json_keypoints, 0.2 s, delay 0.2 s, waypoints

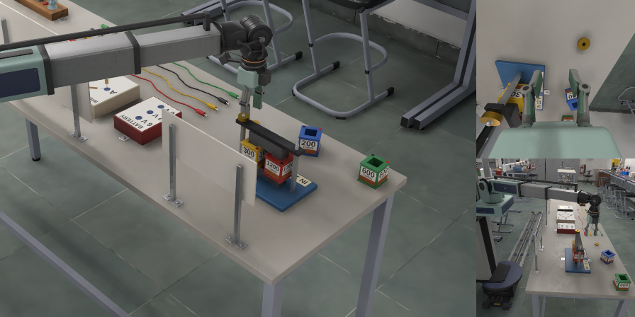R 815 -347 111, 1 -1 -100, 99 16 1, 48. Base. Camera -550 -1511 1260, 60 53 -59, 68 -73 4
{"arm": {"points": [813.8, -346.7, 230.6, 780.8, -352.9, 110.4, 848.3, -342.1, 110.8]}, "base": [0.0, 0.0, 0.000]}

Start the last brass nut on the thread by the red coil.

{"arm": {"points": [864.3, -315.9, 191.2, 845.9, -344.3, 71.1, 884.7, -287.9, 71.3]}}
